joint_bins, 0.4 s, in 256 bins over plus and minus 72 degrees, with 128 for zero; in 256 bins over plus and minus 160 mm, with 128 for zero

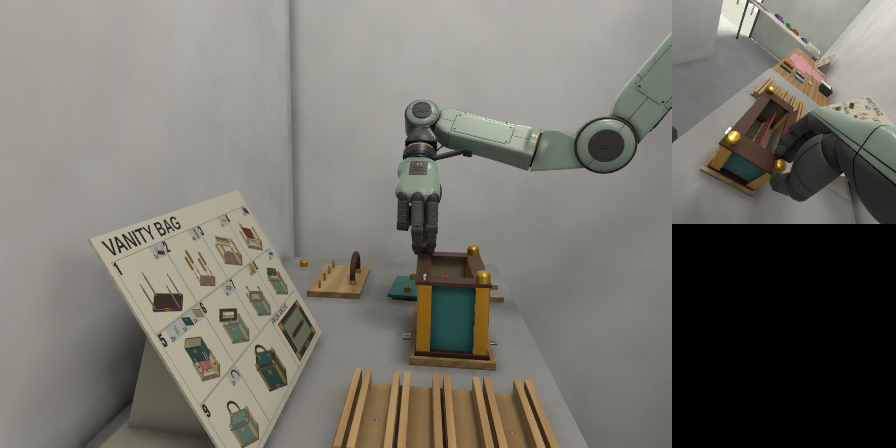R joints -1 28 76 38 -106 -88, 609 131 156, 0 0 -100, -17 99 0, 27, tips 19 33 148, 31 79 149, 8 79 150, -13 49 80. Torso joints 784. Base. Camera 389 1086 373, 38 -91 -18, -92 -39 -1

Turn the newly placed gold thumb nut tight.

128 128 127 128 128 128 54 128 130 128 128 127 128 128 125 128 128 128 128 128 128 128 128
